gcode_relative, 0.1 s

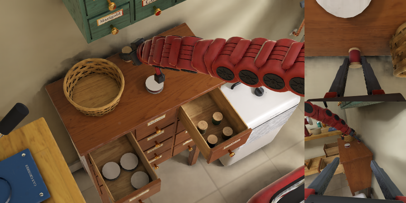R 587 -25 999, 23 93 -29, 93 -30 -20, 80. L 746 463 841, 65 13 -74, -18 98 1, 31. Camera 67 773 1932, 40 -24 -89, -49 -87 1

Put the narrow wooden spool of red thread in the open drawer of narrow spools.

T1 G91 G1 X0.0 Y0.1 Z0.0
T2 G91 G1 X-1.7 Y-0.7 Z3.1 A-0.8 B-0.5 C0.5 S0.3
